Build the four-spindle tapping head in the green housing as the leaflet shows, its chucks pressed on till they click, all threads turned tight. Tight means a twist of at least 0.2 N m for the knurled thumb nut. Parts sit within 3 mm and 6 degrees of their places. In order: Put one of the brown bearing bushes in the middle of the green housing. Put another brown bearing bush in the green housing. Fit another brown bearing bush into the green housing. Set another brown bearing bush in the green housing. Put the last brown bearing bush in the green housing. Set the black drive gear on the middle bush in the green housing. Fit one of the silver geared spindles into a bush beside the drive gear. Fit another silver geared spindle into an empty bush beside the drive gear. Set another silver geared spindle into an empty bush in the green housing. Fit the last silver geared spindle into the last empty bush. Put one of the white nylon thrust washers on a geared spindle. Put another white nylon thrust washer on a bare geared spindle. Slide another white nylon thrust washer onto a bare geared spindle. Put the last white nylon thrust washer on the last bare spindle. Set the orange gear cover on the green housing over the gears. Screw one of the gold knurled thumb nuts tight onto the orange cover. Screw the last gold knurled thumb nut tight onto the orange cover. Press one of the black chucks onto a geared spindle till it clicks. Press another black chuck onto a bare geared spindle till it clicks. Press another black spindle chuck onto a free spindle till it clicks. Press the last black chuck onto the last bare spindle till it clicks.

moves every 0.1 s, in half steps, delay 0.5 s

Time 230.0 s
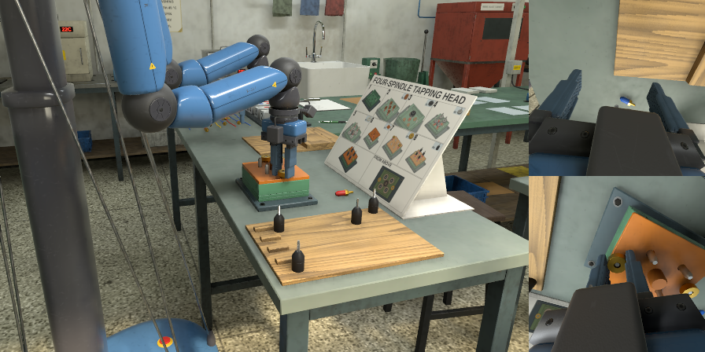C519 R511589496500600500421500561026e448538447 L495580603500600500598500521094e431537558

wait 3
R500500500500476500500
R500500500500432500500
R500500500500402500500
R500500500500392500500
R500500500500390500500
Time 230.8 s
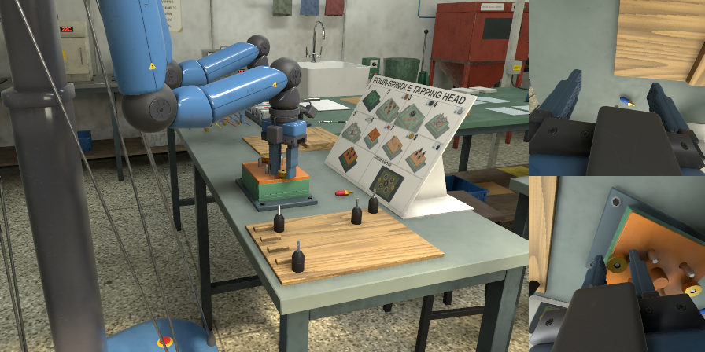C519 R511589496500600500422500562035e448538447 L495580603500600500598500521094e431537558

R500498500500390500500
R499498498500392500500
R499500498500392500500
R500500500500390500500
R500500500500390500500
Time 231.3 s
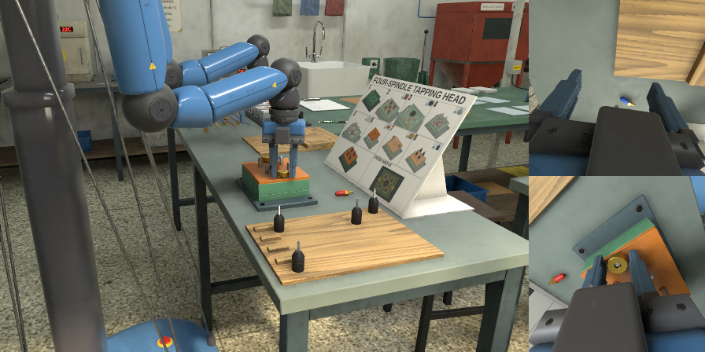C519 R511589496500600500400500492035e448538447 L495580603500600500598500521094e431537558

R498500501500392500500
R498500501500392500500
R500500500500390500500
R500500500500390500500
R500498500500392500500
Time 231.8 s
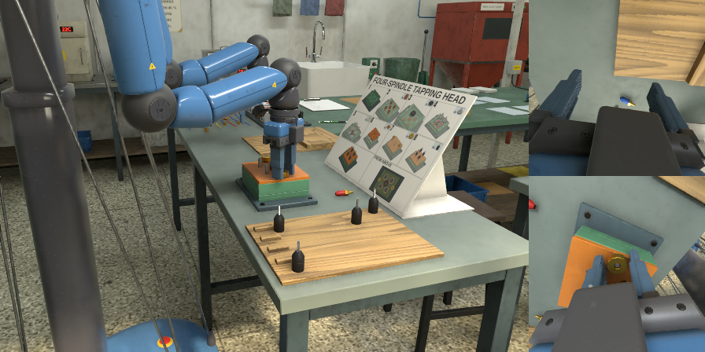C519 R511589496500600500456500410035e448538447 L495580603500600500598500521094e431537558

R500498500500392500500
R500500500500390500500
R499500498500390500500
R499500498500390500500
R500500500500392500500
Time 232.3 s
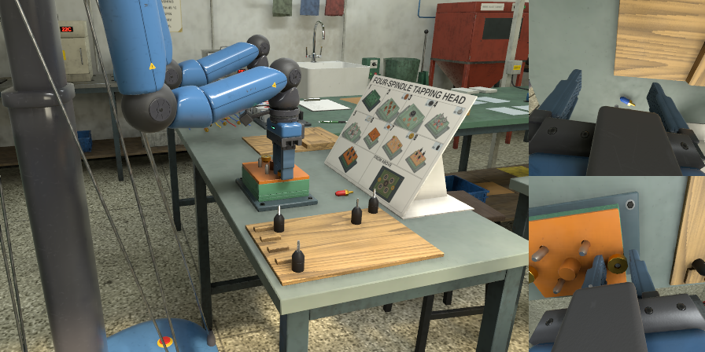C519 R511589496500600500554500416035e448538447 L495580603500600500598500521094e431537558

R500500500500392500500
R500498500500390500500
R500498500500390500500
R500500500502392499500
R500500500502392499500
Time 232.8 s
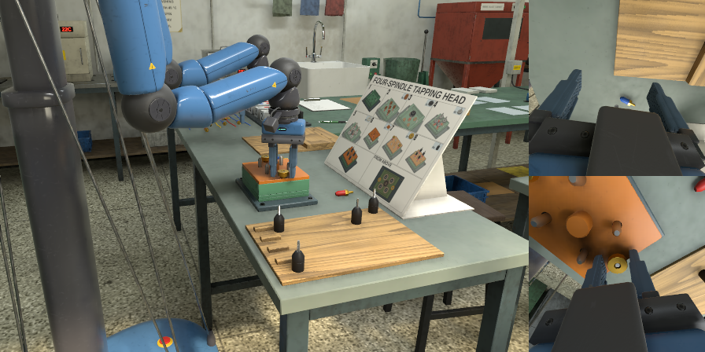C519 R511589496500600500600500503035e448538447 L495580603500600500598500521094e431537558

R500500500499390498500
R500500500499390498500
R500500500500392500500
R500498500500416500500
R500498500500460500500
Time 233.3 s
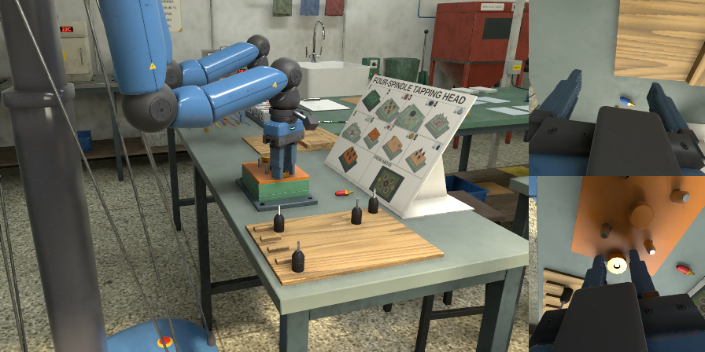C519 R511589496500600501549500587035e448538447 L495580603500600500598500521094e431537558

hold
hold
R499500498500500500466
hold
R500500500
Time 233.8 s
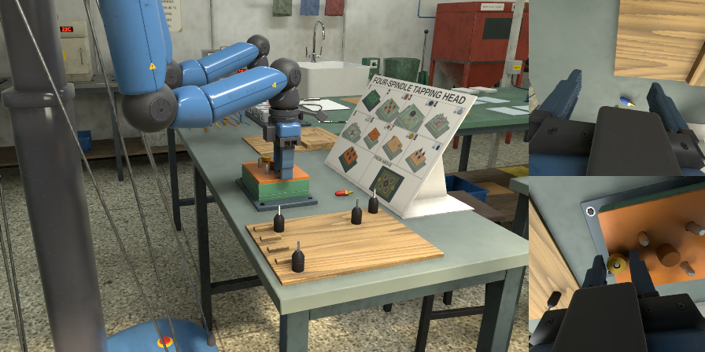C519 R511589496500600500463500593035e448538447 L495580603500600500598500521094e431537558

hold
hold
hold
hold
hold
R500500500500544500500
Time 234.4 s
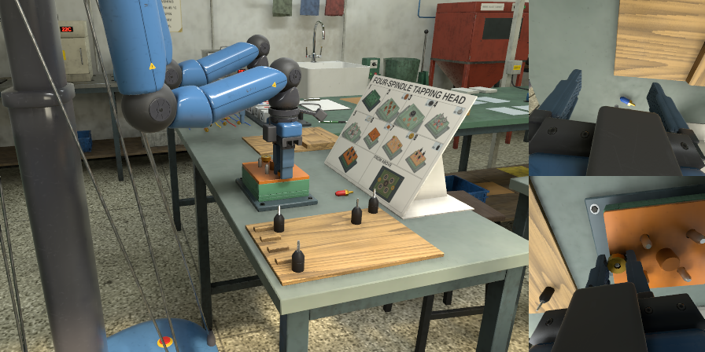C519 R511589496500600500462500592026e448538447 L495580603500600500598500521094e431537558

R500500500500588500500
R500500500500604500500
R500500500500604500500
R500500500500604500500
R500500500500604500500
R500500500500604500500
R500500500500604500500
R500500500500606500500
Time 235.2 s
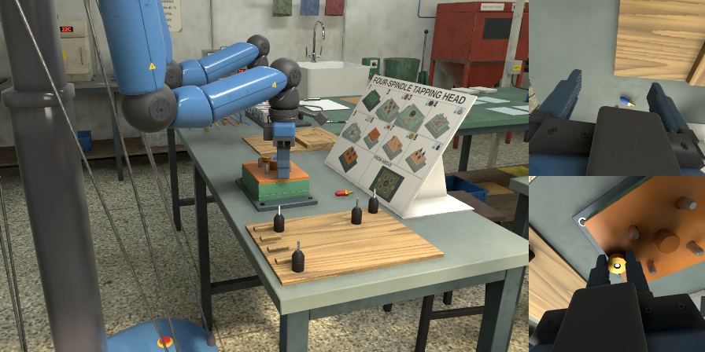C519 R511589496500600500523500597026e448538447 L495580603500600500598500521094e431537558

R500500500500606500500
R500500500500604500500
R500500500500604500500
R500500500500604500500
R500500500500604500500
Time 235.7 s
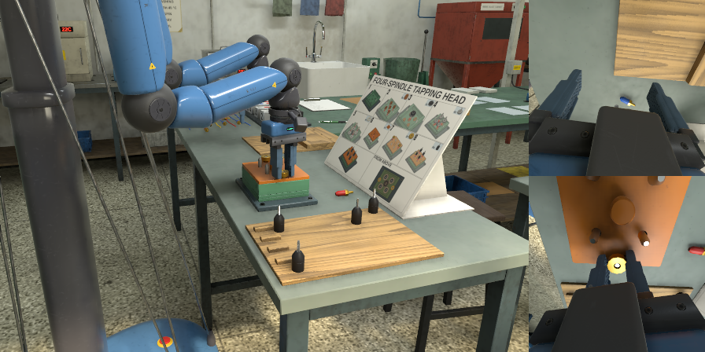C519 R511589496500600500594500535026e448538447 L495580603500600500598500521094e431537558

R500500500500606500500
R500500500500606500500
R500500500500604500500
R500500500500602500500
R500500500500594500500
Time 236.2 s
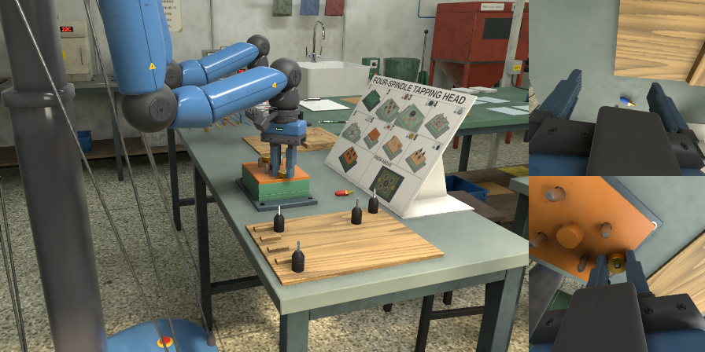C519 R511589496500600500586500449026e448538447 L495580603500600500598500521094e431537558

R500500500500584500500
R500500500500572500500
R500500500500562500500
R500500500500552500500
R500500500500544500500
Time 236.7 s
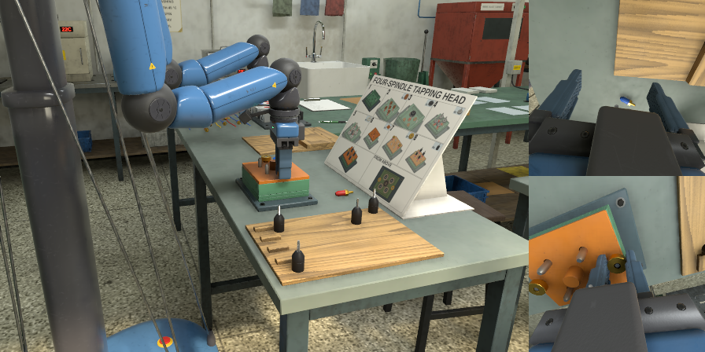C519 R511589496500600500497500400026e448538447 L495580603500600500598500521094e431537558

R500500500500528500500
hold
hold
R500500500500502500511
hold
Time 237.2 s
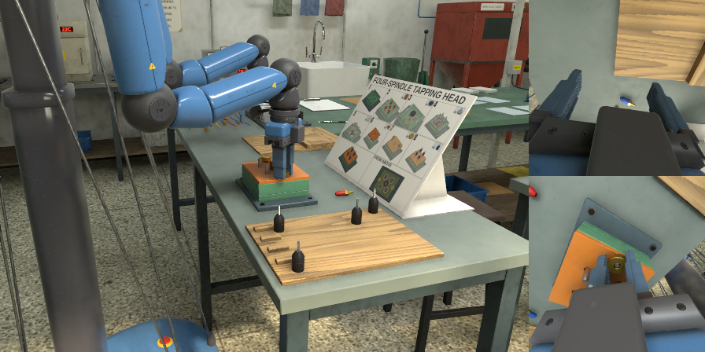C519 R511589496500600500442500419025e448538447 L495580603500600500598500521094e431537558

hold
hold
hold
hold
hold
hold
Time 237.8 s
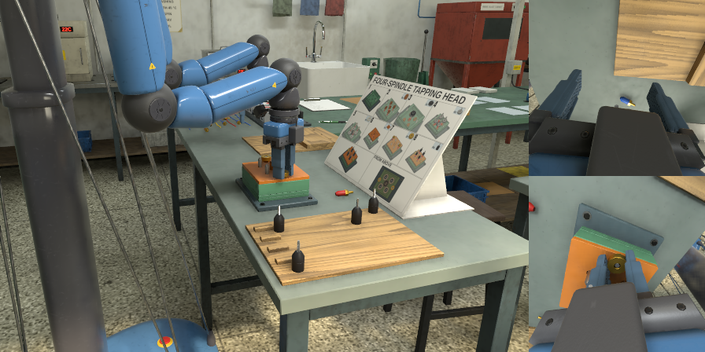C519 R511589496500600500436500423029e448538447 L495580603500600500598500521094e431537558

R500484500 L492500509500496500500
R503468500 L481500522500492500500
R523460500 L465500540500484500500
R544462499500502500500 L452500552500478500500
R569474498 L452500552500478500500
R587486498500502500500 L460500546500482500500
R589494497500502500500 L473500534500486500500
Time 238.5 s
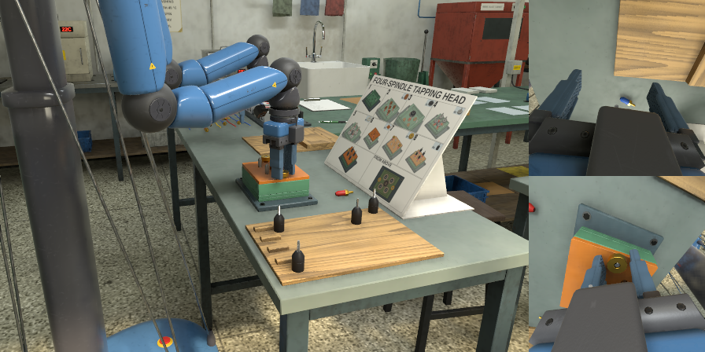C519 R511587496500600500435500424036e448538448 L494580605500600500597500523094e431537558

R580498496500502500500 L483500521500492500500
R558500496 L492498509
R534500499
R514500499499502498500
hold
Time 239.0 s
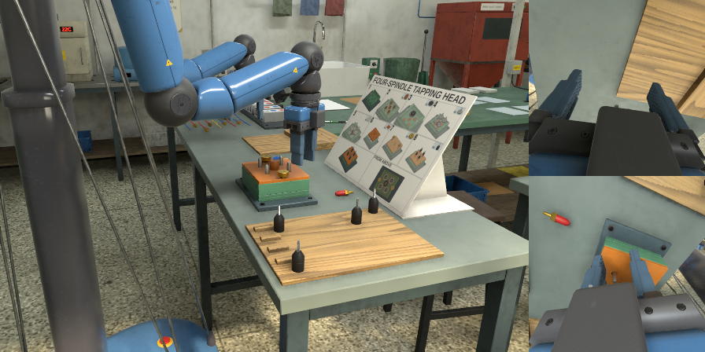C519 R528580495500600500434500425036e463536455 L482580617500600499592500540094e429537560

hold
hold
hold
hold
hold
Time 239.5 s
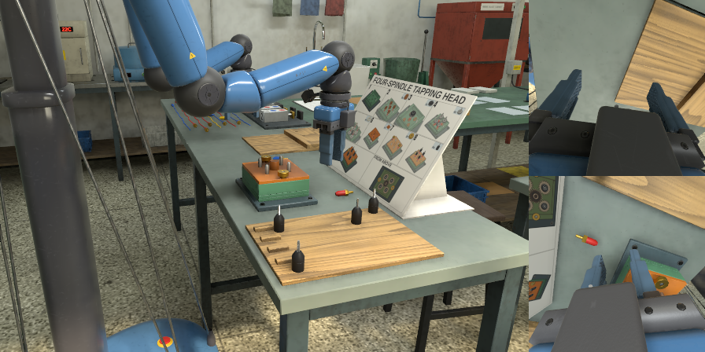C519 R539580495500600500433500426036e469533458 L481580619500600499591500542094e429537561

L502500499
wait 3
B498497497
B494488490
B488477481
B484469475
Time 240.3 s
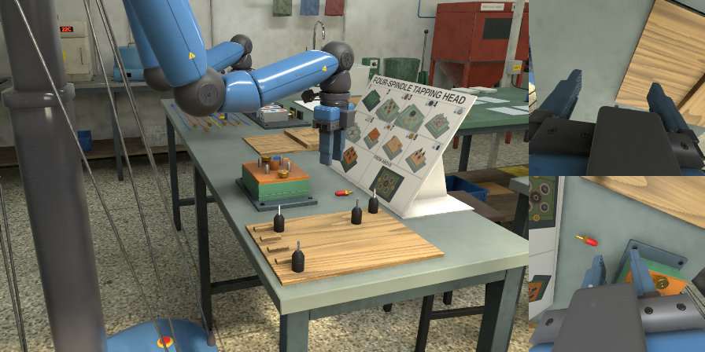C519 R539580495500600500433500426036e469533457 L481580619500600499591500542094e429537561

L497492487 B483468474
B486473478
B492484486
hold
hold
